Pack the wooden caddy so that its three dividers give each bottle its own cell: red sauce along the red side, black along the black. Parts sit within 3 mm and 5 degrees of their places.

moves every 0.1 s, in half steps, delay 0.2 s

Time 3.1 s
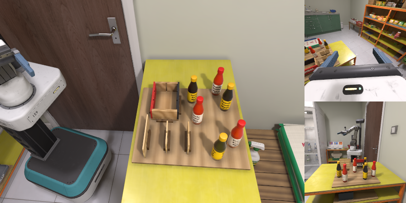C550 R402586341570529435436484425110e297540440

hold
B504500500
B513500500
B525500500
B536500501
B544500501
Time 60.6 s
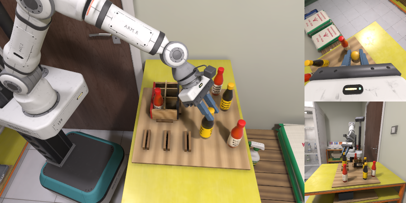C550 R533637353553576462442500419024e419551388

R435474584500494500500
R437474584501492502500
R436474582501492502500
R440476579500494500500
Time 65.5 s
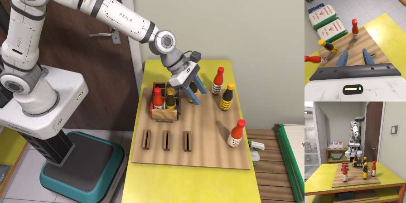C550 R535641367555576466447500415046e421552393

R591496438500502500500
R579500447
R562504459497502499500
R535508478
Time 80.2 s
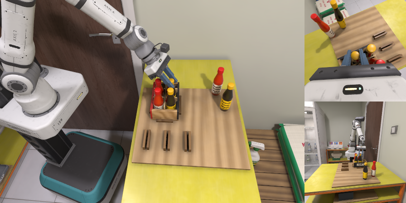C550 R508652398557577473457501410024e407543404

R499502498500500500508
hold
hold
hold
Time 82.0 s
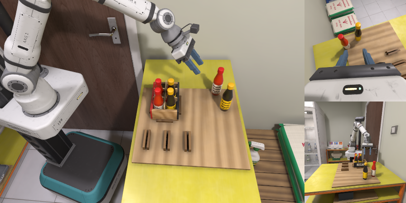C550 R538641411561577480468500405046e422552408

R568502526499492498500
R539508515499494498500
R517512507
hold
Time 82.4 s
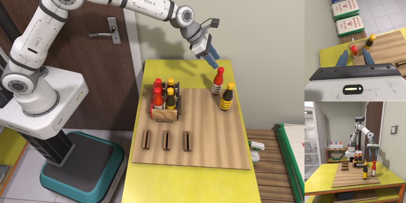C550 R553642417562577483474500403046e432561411

hold
hold
hold
R500500500
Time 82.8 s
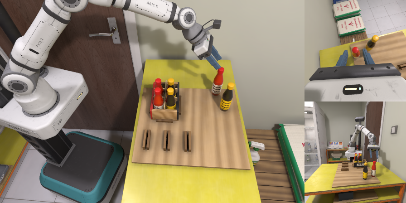C550 R553643417562576484474500403046e432562411

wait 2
R510518497
R522538495
R529552493
R529548493
R520536496
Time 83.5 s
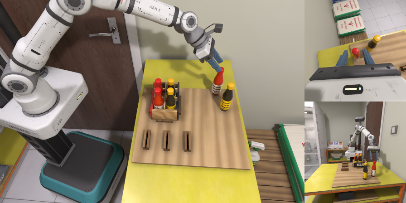C550 R557650416562577483474500403046e437567411

R512522498
R506508498
hold
hold
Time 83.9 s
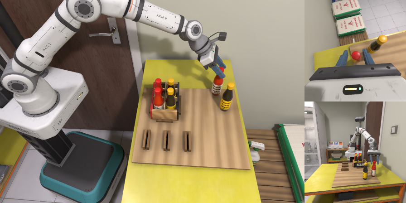C550 R560655415562576483474500403046e440571411

R498500501500500500460
R498500501500500500460
R500500500500500500460
R500498500500500500460
R500498500498500501467
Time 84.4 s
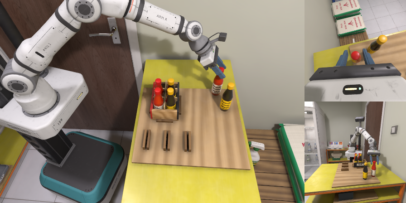C550 R560655415562576483474500403037e440571411

hold
R500498500500500500500
hold
hold
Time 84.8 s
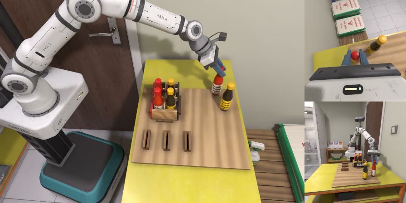C550 R560655415562576483474499403024e440571411

hold
hold
hold
R498498501
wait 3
R498478501
R496456501
R483432499
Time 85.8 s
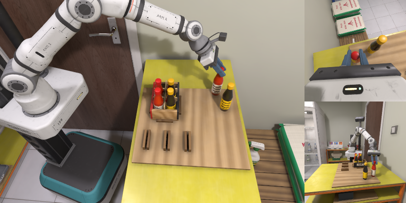C550 R560655415562577483474500403023e440571411

R464422499
R434432497500502500500
R408450496500504500500
R394462497500504500500
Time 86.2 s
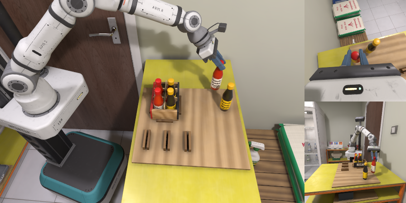C550 R553640415562576483474500403023e431561410

R391464496500504500500
R391464496500504500500
R391466496500504500500
R391466496500506500500
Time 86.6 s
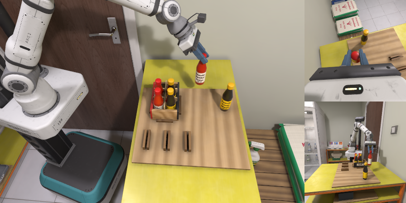C550 R534634414562576482472500404023e413546408

R391466496
R394466497499504503500
R398472496499504503500
R419496497500504500500
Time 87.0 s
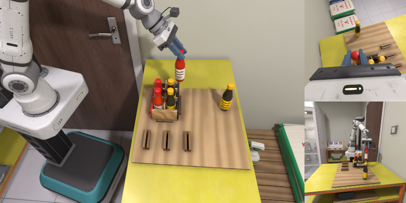C550 R512627413562576480469500405023e394537406

R444520497
R473528501
R490522501
R498512501
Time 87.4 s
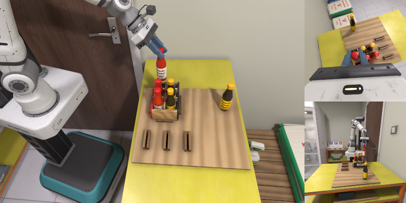C550 R497627412561576478467500406023e385534404

hold
hold
hold
hold
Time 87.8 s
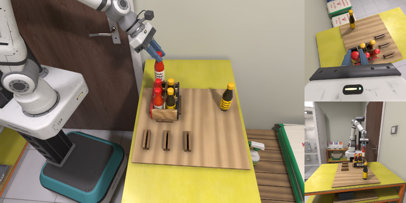C550 R497629412561576478467500406023e385534405

R497506499501500502500
R497516497
R499528498
R500534500
R500546500
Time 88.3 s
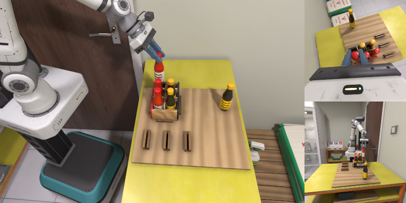C550 R496632412561577479467500406023e387535405

R498554501
R498562501
R498560501502500499500
R497550499
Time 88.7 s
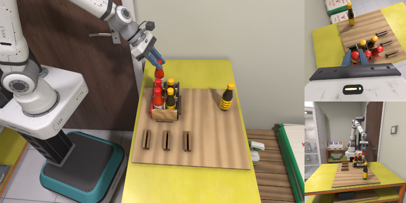C550 R497642412561577479467500406023e394537407

R497536499
R498522501
R498514501
hold
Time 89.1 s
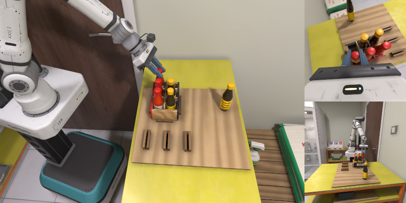C550 R496651412561577479467501406023e399539408

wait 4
R500500500
hold
hold
R500502500500500500510
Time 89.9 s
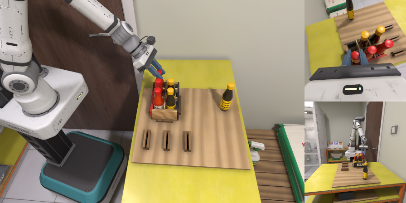C550 R496653412561577479467501406023e400539408

R500502500500500500509
hold
hold
hold
hold
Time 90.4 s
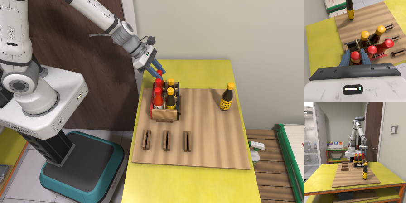C550 R496653412561577479467501406032e400539408

R500480500
R502458499
R508430498
R521418493500500500514
R552428485500502500500
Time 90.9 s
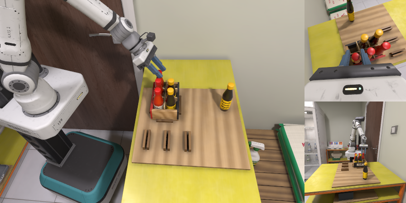C550 R497645412561577479467501406032e395537407

R579452478
R600484471498502501500
R606502469
R606512469499502498500
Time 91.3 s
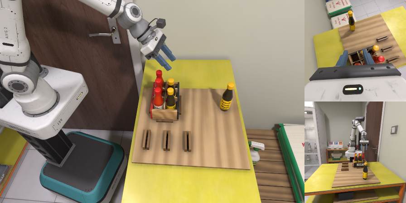C550 R511635408560577478466500406046e399539406

R606514469
R606516469
R606514469497502499500
R606514469
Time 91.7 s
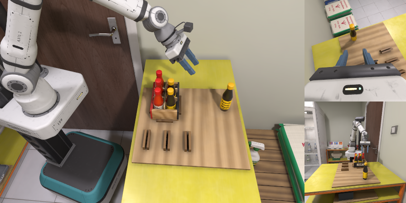C550 R536638401560577478465500406046e416548405

R602514471499502496500
R586516474
R565516481
R537516490
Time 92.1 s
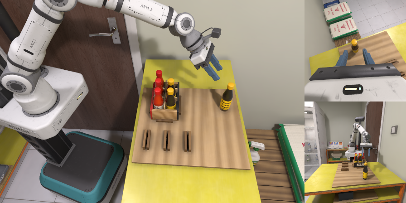C550 R553640396561576476463500407046e432561403

R515514495
R504508499
hold
R500500500
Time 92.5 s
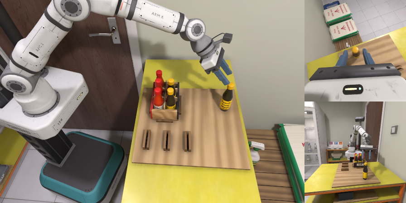C550 R558643395561576476463500407046e436565403

hold
hold
R510518497
R520536491
R528550489
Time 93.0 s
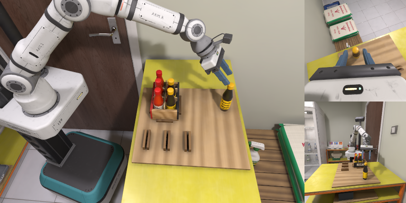C550 R559644394561575476463500407046e437566402

R528548489
R519534494
R511522496
hold
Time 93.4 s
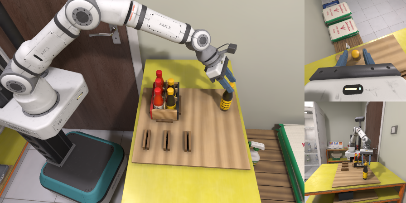C550 R564654392561576476463500407046e443574402

R501502497
hold
R500498500498500501460
R498498501498500501460
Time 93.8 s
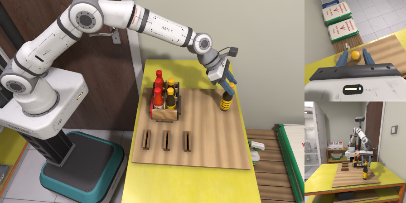C550 R565655392561575476463500407046e443575401

R499500503500500500460
R500500500500500500460
hold
R500500500500500500500
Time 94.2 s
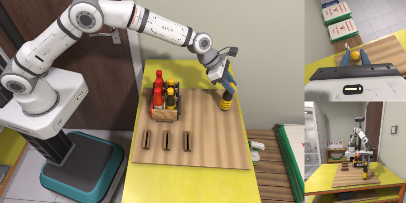C550 R565655392561575476463500407025e443575402

hold
hold
R500480500
R498460501
R489432504
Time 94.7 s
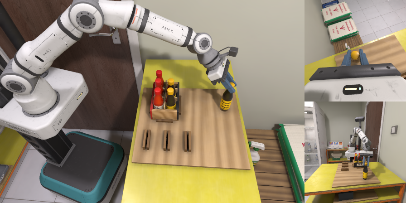C550 R565654392561576476463499407024e443574402

R471422509
R444430521
R417450529
R404462534500498500500
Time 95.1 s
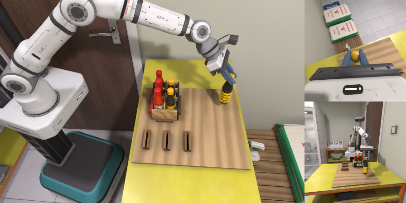C550 R559640394561575476463500407024e436565402

R404464534
R404464534
R404464534
R404464534
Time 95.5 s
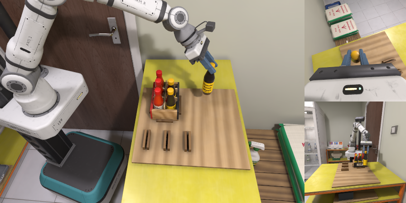C550 R537632402561575476464500407024e420550405

R404464534
R404466534
R409472532500498500500
R430496523
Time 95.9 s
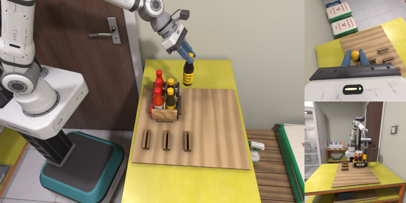C550 R518625408562575476464500407024e402540406

R454520515
R480530509
R493522504
R498512501
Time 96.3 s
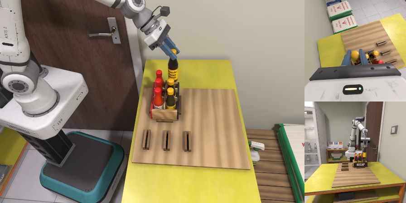C550 R510628411562575477465500406024e395537406

hold
hold
hold
hold
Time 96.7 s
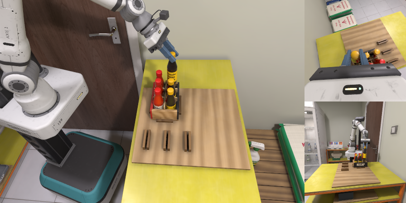C550 R509630411562575477465500406024e396537406

R497502499
R496506499502500499500
R496508499
R496510499
R498520501
R500532500
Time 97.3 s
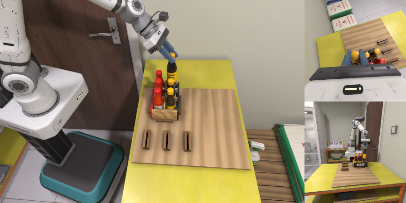C550 R509631411562575478465501406024e396537406

R500546500
R497556499
R498560501
R500558500
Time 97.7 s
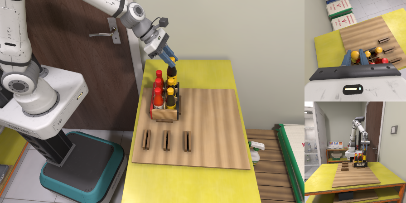C550 R509639411562575477465500406024e400539407

R498548501
R498538501
R498522501
R498514501
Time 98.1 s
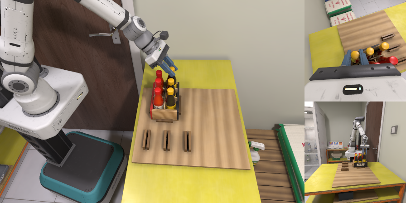C550 R509650411562575477465501406024e406543409

hold
hold
hold
R499502498500500500510
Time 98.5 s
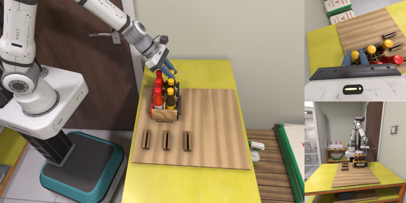C550 R509652411562575477465500406024e408543409

R499502498500500500508
hold
hold
R500498500
hold
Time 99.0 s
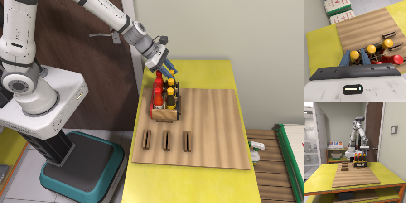C550 R509653411562575477465500406032e408543409

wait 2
R500480500
R498456501500500500528
R490426503
R480410509
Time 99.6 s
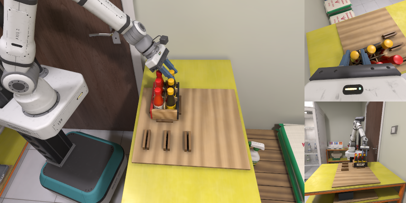C550 R509650411562575477465500406032e405542408

R463404514
R447410519
R447424519
R457438516
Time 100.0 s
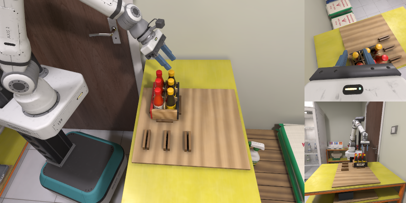C550 R503632413562575477465501406057e390535406

R472460511
R484476508
R492490502
R498496501
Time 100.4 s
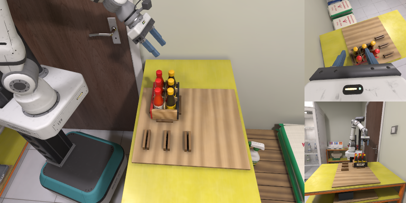C550 R495621416562575477465501406060e380533404

hold
hold
hold
hold
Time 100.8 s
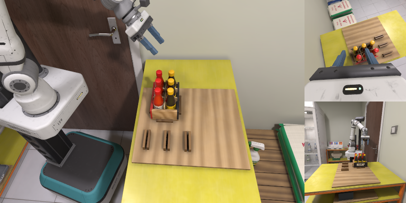C550 R495620416562575478465500406060e380533404

hold
hold
hold
hold
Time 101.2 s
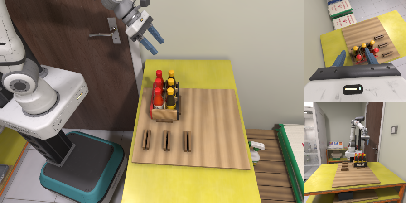C550 R495620416562575477465500406060e380533404

hold
hold
hold
hold
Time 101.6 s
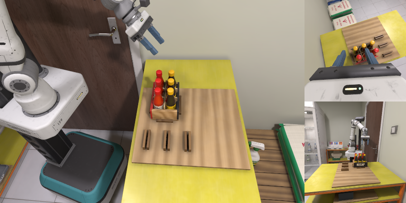C550 R495620416562575477465500406060e380533404

done
